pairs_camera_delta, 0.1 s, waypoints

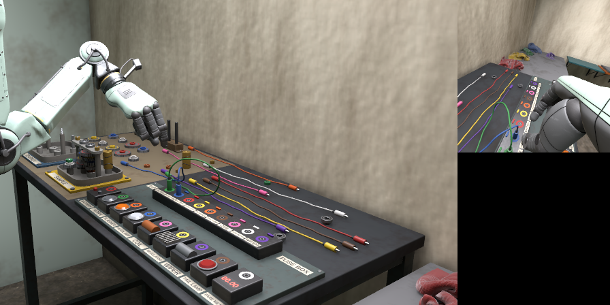R -176 -30 1208, 34 86 37, 57 13 -81, 13, tips 19 34 148, 21 79 150, 8 52 89, -13 49 80. Base. Camera 476, 2 -96 -27

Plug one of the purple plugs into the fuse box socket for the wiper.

position x=+56 y=-59 z=-42 rotation rx=-9.5 ry=-13.1 rz=+1.7 grip=+1 thumb thumb_x=-1 thumb_y=+0 thumb_z=+0 index index_x=-1 index_y=+0 index_z=+0 middle middle_x=+0 middle_y=+0 middle_z=+0 ring ring_x=+0 ring_y=+0 ring_z=+0 | base forward=+0 left=+0 turn_left=+0.0
